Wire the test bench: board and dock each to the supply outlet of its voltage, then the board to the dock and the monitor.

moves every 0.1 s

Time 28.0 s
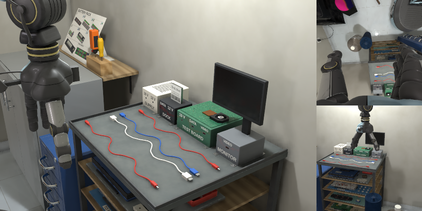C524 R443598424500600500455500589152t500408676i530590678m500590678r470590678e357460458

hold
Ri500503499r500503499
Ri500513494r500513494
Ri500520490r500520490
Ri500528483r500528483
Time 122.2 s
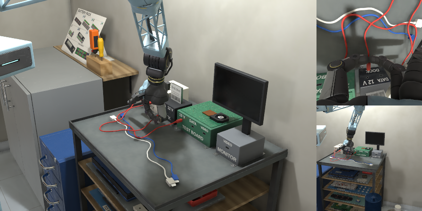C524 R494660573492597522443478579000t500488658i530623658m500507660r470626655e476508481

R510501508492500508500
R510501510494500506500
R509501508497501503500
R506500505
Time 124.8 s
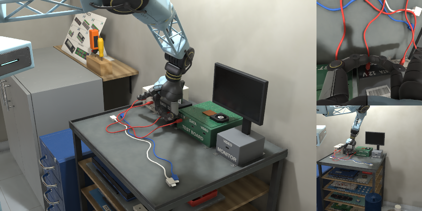C524 R503660579478596518442472577000t500488658i530624658m500508661r470626655e479525483

R513496510
R514496510
hold
hold
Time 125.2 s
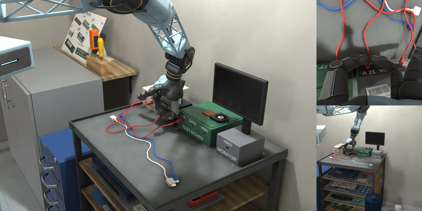C524 R503659580478596518442472577000t500487658i530624658m500508661r470626655e479525483

hold
R511499508
R508499506
R505499504
R502499502
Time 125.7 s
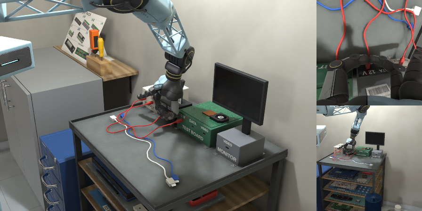C524 R503659580478596518442472577000t500487658i530624658m500508661r470626655e479524483

R500499501
R498500500
R498500499
hold
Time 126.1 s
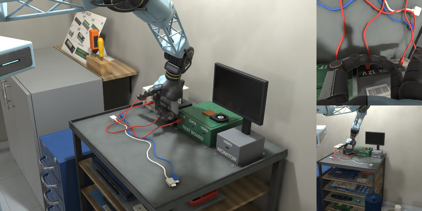C524 R503659580479596518442472576000t500487658i530624658m500507661r470626655e479523483

hold
Rt500499499i500502498m500504499r500498501
Rt500495499m500509499
Rt500490499m500514499r500499501
R500499500t500489500m500511500
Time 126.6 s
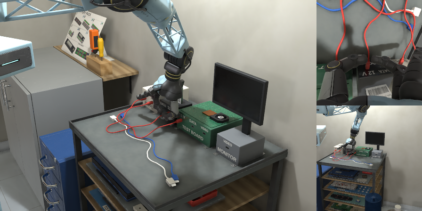C524 R503659579479596518442472576008t500484657i530623658m500515660r470624657e479523483

Rt500494500m500505500
Rt500499500m500500501
R499498499
R498495498
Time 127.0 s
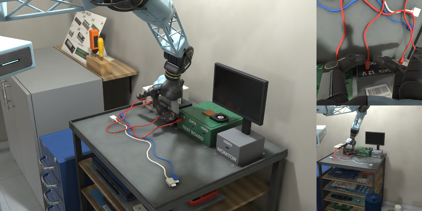C524 R503658579479596518442472576017t500478657i530623658m500519660r470625657e479523482

R496489494500502500500
R493483487500506499500e498481485
R494482475499513498500e494466479
R496486462499522496500e490454478
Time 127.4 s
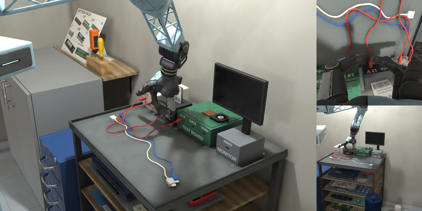C524 R501653573482596520449474582017t500479657i530623658m500519660r470625657e478513477

R498492454499529494500e486448485
R499496449498532494500e481444499
R501498450498533495500e478445518
R502499453497532495500e477450533
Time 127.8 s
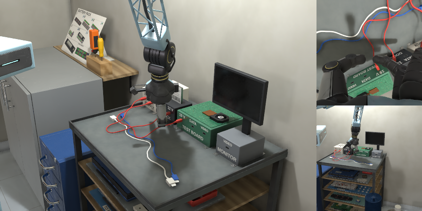C524 R501651550503598521496479598017t500479657i530623658m500519660r470625657e470490476

R504499456495531495500
R507499458495530496500
R509499461495530496500
R511500459493531497500
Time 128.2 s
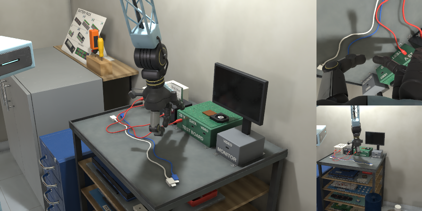C524 R504651531516598510540484590017t500479657i530623658m500519660r470625657e460475495

R512500457492533497500
R512502454492535497500
R510504452491536498500
R509508452491535500500
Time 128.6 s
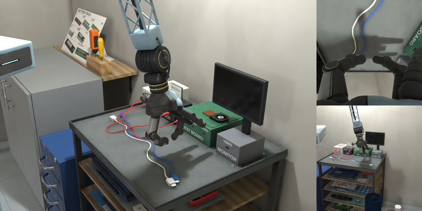C524 R509651510519598490580491559017t500479657i530623658m500519660r470625657e455475511

R508510454492533501500
R506510463493526501500
R504508475495517501500
R501504488497509501500
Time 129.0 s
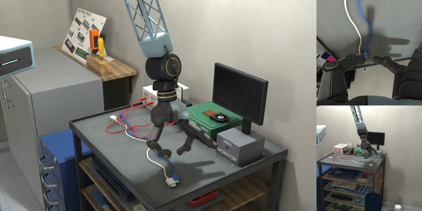C524 R512654497512597478595495531017t500479657i530623658m500519660r470625657e458480514

R500502495
hold
hold
hold
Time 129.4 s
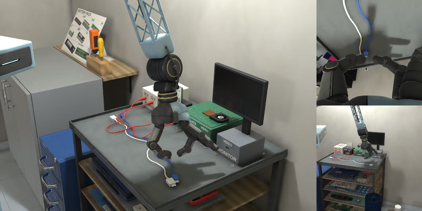C524 R512655496511597476596496528017t500479657i530623658m500519660r470625657e458481514

hold
R499509504505507502500
R498518508511514504500
R498525509516519504500e523516448
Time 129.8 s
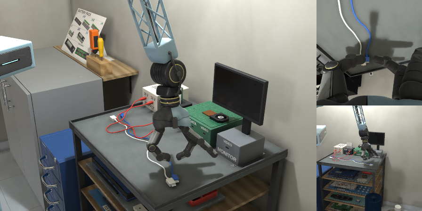C524 R511659498506598482598497518017t500479657i530623658m500519660r470625657e462484506

R497527511518521503500e522519449
R498523508513515502500e516518463
R500517502507507501500e510514478
R499510495e506508485
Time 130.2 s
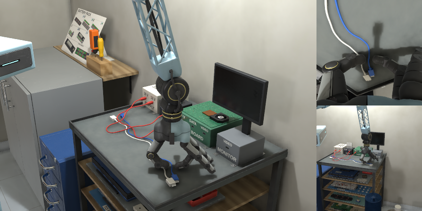C524 R510669501501600499600499496017t500479657i530623658m500519660r470625657e469491493

R499503489501497500500e504502485
R499501485500491500500t500500501e503500483
R500502486500486500500
R501501487500484500500
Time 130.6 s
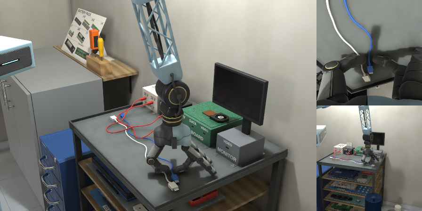C524 R510669496501600500599499511016t500480657i530623658m500519660r470625657e470491486

R501501487500484500500
R502502490500487499500t500499502
R501503493500492499500
R501503496500496500500
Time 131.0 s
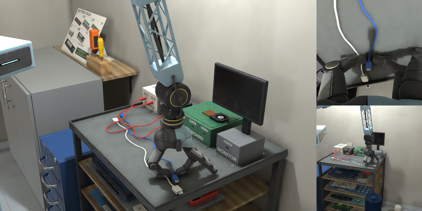C524 R510669492501600500597499526015t500480657i530623658m500519660r470625657e471492481

Rt500498502
hold
R500503498
Rt500500502i500501499m500498500
R500503499t500504501m500495500
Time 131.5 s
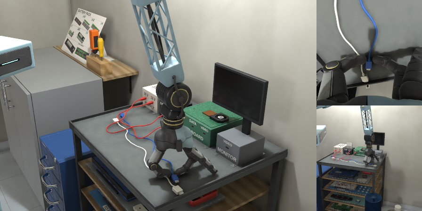C524 R510669492500600500596500527014t500481657i530623659m500518660r470625657e471492480

Rm500495500
R500503500t500498501i500502498m500495500
Rm500494500
Rt500497501m500494500
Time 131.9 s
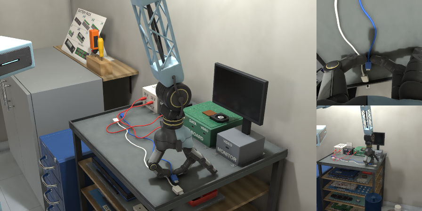C524 R510670492501600500596500527007t500481656i530622660m500512660r470625657e471492480

Rm500494499
Rm500495500
Rm500495500
Rm500495500
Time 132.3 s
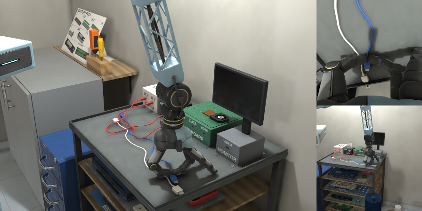C524 R510670492501600500596499527001t500481656i530621660m500505660r470625657e471492480

R500502500t500507498i500501499m500489493r500497503
R500500499t500516493i500498502m500479484r500493506
R500498498t500515494i500496504m500482486r500493506
R502492496i500495504m500483488r500492506
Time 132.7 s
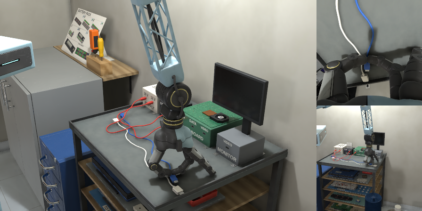C524 R510669492501600500596499527000t500484657i530618663m500503660r470618662e471491480

R503486492500499499500m500481486r500492506
R508483482499496499500t500514493i500497502m500479485r500492505
R513483473498492499500t500515492m500478484r500493505
R521485466497486498500r500494504
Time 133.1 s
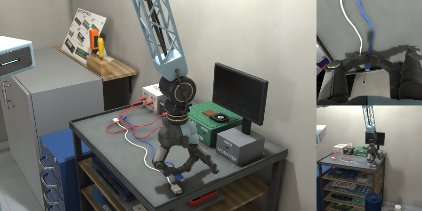C524 R514663485502600498594498533000t500484658i530611668m500504661r470610668e469487475

R525488462497482496500t500516491i500502499m500476482r500494504
R528490459496479495500r500496502
R529491458496477495500t500516490i500502498m500475481
R528492457497475496500t500517490m500474480r500497501
